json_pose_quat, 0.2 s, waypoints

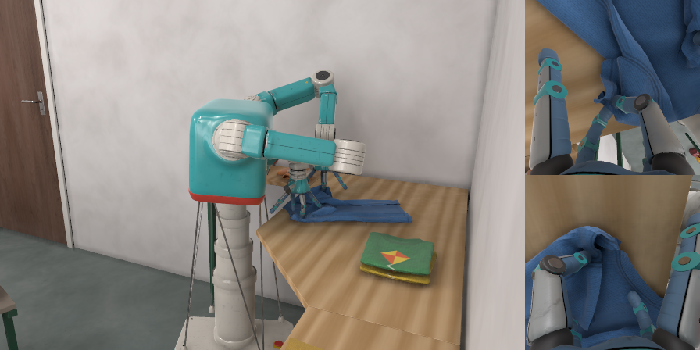R 236 -46 13, 2 -2 -100, -33 94 -3, 69, tips 0 -43 123, 97 0 108, 0 39 122, -91 0 113. L 337 113 53, 1 0 -100, 4 -100 0, 0, tips 0 8 121, 84 0 118, 0 -6 119, -75 0 122. Base. Camera 197 -1480 564, -6 96 -28, 100 6 0
{"right": {"position": [0.236, -0.046, 0.013], "rotation": [0.006, -0.167, 0.986, -0.013], "gripper": 0.069, "thumb": [0.000, -0.043, 0.123], "index": [0.097, 0.000, 0.108], "middle": [0.000, 0.039, 0.122], "ring": [-0.091, 0.000, 0.113]}, "left": {"position": [0.337, 0.113, 0.053], "rotation": [0.002, 1.000, 0.019, 0.003], "gripper": 0.000, "thumb": [0.000, 0.008, 0.121], "index": [0.084, 0.000, 0.118], "middle": [0.000, -0.006, 0.119], "ring": [-0.075, 0.000, 0.122]}, "base": [0.000, 0.000, 0.000]}

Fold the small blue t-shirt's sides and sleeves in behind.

{"right": {"position": [0.236, -0.050, 0.011], "rotation": [0.005, -0.150, 0.989, -0.013], "gripper": 0.088, "thumb": [0.000, -0.049, 0.123], "index": [0.096, 0.000, 0.108], "middle": [0.000, 0.050, 0.123], "ring": [-0.096, 0.000, 0.109]}, "left": {"thumb": [0.000, -0.014, 0.104], "index": [0.085, 0.000, 0.118], "middle": [0.000, 0.021, 0.096]}}
